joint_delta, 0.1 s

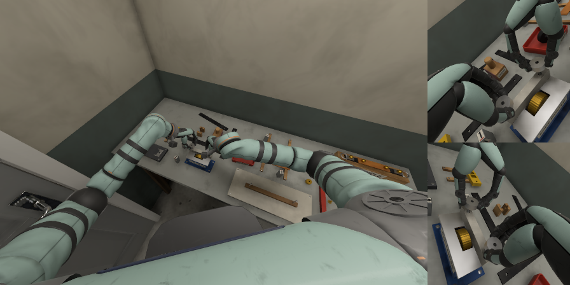R joints 34 37 -56 118 43 -90 105, 410 -62 106, 0 25 -97, 100 0 0, 17, tips 12 24 105, 18 53 106, 4 54 105. L joints 38 20 -36 88 79 -81 20, 456 6 106, -21 -16 -97, -62 79 0, 16, tips 13 -23 104, 18 -52 105, 4 -53 105. Torso joints 373. Base. Head -12 53. Camera 76 -15 644, 57 -12 -81, -20 -98 0

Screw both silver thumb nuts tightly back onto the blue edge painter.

R500499499499501497500485t502520493i499487496m500495498 L498500498506489503501485t501482495i500510497m500507497 B500500500
